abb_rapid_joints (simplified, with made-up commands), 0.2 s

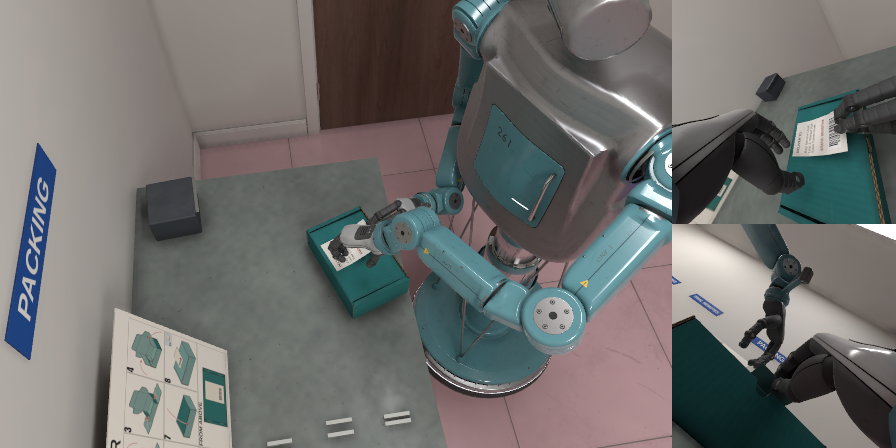R joints -15 13 -37 93 -137 -60 129, 375 -125 89, 97 -8 -24, 24 6 97, 0, tips 16 44 123, 22 53 125, 6 52 125. L joints 73 16 -91 97 45 -54 37, 451 -70 121, 5 -1 -100, -59 80 -4, 42, tips 15 -19 125, 21 -75 125, 4 -75 125. Torso joints 370. Base. Camera 804 453 1211, -28 -47 -84, -85 53 -2
T_ROB_R: MoveAbsJ [-15.3,12.7,-37.1,92.7,-137.4,-59.8,129.1], v10, fine, tool0;
T_ROB_R: g_MoveTo 0.0;
T_ROB_R: Set_thumb [16.4,44.0,123.2];
T_ROB_R: Set_index [21.6,53.1,125.1];
T_ROB_R: Set_middle [6.1,52.4,124.9];
T_ROB_L: MoveAbsJ [73.4,16.1,-90.6,97.3,45.1,-53.5,36.5], v10, fine, tool0;
T_ROB_L: g_MoveTo 41.5;
T_ROB_L: Set_thumb [15.2,-18.7,124.5];
T_ROB_L: Set_index [20.8,-75.1,125.2];
T_ROB_L: Set_middle [3.8,-75.4,125.3];
Set_torso [369.6];
Set_base [0.0,0.0,0.0];

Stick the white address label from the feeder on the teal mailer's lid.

T_ROB_R: MoveAbsJ [-15.3,12.8,-37.1,92.7,-137.4,-59.8,129.2], v10, fine, tool0;
T_ROB_R: Set_thumb [20.4,75.0,106.2];
T_ROB_R: Set_index [18.7,30.9,113.7];
T_ROB_R: Set_middle [4.9,38.6,116.9];
T_ROB_L: MoveAbsJ [71.3,8.0,-90.8,90.0,42.2,-53.7,37.8], v300, fine, tool0;
T_ROB_L: g_MoveTo 41.8;
T_ROB_L: Set_thumb [15.4,-18.5,124.5];
T_ROB_L: Set_index [20.7,-74.5,125.3];
T_ROB_L: Set_middle [3.6,-75.1,125.4];
